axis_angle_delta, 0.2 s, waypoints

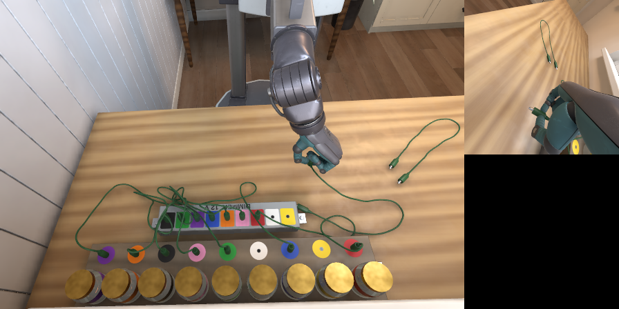R 698 96 58, 19 -23 -95, 0 97 -23, 0, tips 19 37 104, 19 58 104, 7 32 69, -8 29 64, -17 31 56. Base. Camera 1026 -17 582, -55 -11 -83, -12 99 -5

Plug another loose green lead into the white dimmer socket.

position: 1.8 -1.2 0.6; rotation: -0.09 -0.63 -0.77 9.7; gripper: 0.0; thumb: 0.2 1.5 -1.0; index: 0.3 -1.5 -1.0; middle: 0.0 0.0 0.0; ring: 0.0 0.0 -0.1; little: 0.0 0.0 0.1
base: 0.0 0.0 0.0
